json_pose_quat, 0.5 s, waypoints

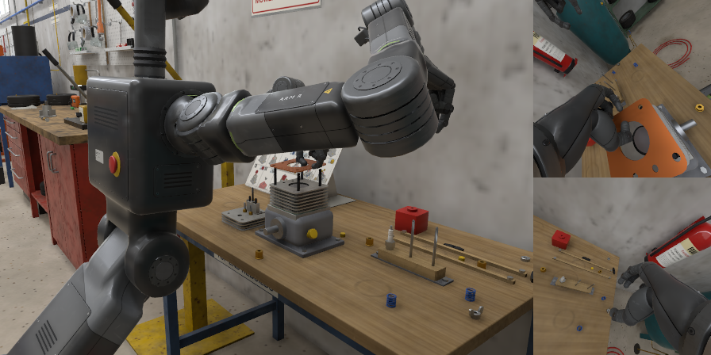R 410 -377 1115, -1 0 -100, 96 -26 -1, 51, tips 15 14 124, 23 80 126, 6 79 125, -10 41 66, -21 39 60. L 421 -50 971, 0 0 -100, 0 100 0, 12, tips 18 -28 108, 19 -65 110, 6 -45 63, -11 -43 56, -22 -42 51. Base. Camera -352 -892 1233, 58 78 -24, 80 -60 -1
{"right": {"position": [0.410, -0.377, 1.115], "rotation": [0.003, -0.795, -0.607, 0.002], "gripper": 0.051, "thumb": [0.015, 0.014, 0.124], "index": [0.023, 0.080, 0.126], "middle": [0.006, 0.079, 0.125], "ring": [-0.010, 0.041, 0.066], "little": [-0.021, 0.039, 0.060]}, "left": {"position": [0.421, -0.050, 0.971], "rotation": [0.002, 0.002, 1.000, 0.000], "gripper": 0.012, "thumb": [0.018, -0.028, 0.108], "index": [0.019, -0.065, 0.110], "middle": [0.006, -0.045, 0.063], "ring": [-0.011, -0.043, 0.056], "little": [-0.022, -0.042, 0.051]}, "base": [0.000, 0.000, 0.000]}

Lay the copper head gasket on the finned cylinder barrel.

{"right": {"rotation": [0.002, -0.795, -0.607, 0.001], "middle": [0.006, 0.080, 0.125]}, "left": {"position": [0.422, -0.052, 0.966], "rotation": [-0.025, 0.010, 1.000, 0.005], "gripper": 0.000, "thumb": [0.020, -0.053, 0.091], "index": [0.022, -0.041, 0.094], "ring": [-0.011, -0.043, 0.055], "little": [-0.022, -0.041, 0.051]}}
